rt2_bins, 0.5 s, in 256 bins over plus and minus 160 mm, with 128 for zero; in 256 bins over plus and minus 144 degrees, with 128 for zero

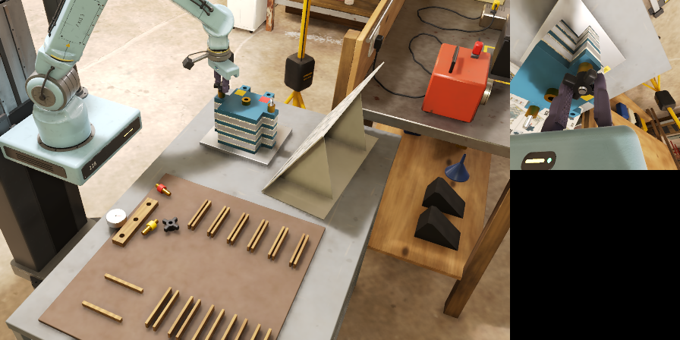R 448 254 180, 1 0 -100, -87 50 0, 29. Base. Camera 1027 -869 962, -28 69 -66, 91 40 4

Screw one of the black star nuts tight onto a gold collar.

0 136 132 128 128 128 90 255 128 128 128
